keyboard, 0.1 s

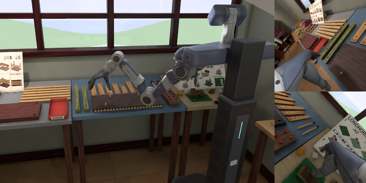R 419 688 1833, 0 100 -1, -47 1 88, 48, tips 15 4 126, 15 90 127, 6 44 73, -10 40 65, -21 39 59. L -211 637 1531, 0 100 0, 99 0 -13, 96, tips 15 12 123, 21 -106 124, 4 -106 125, -13 -107 122, -28 -104 102. Base. Camera 804, 1 39 92, 100 -3 0

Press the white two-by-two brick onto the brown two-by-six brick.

R> a1 f1 w5 q2 z3 thumb 0 2 0
